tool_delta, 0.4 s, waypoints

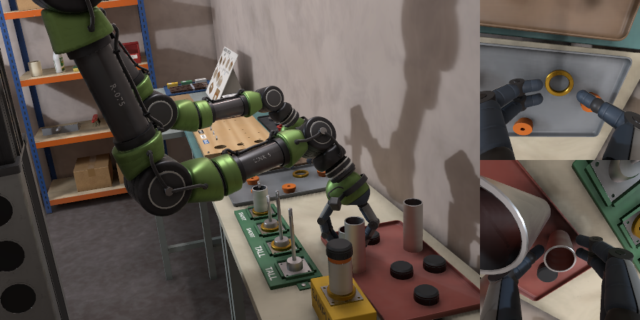R 176 558 1018, -3 100 1, -91 -3 42, 48, tips 0 -33 146, 12 32 146, -12 32 147. L 124 565 1513, 5 100 1, 98 -5 20, 46, tips 0 32 129, 12 -31 131, -12 -31 131. Base. Camera 1439, -3 33 94, 99 10 0

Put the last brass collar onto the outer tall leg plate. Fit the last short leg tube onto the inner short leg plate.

R500500500t500500500i500500500m500500500 L498500526500500500499t500500500i500500500m500500500 B500500500
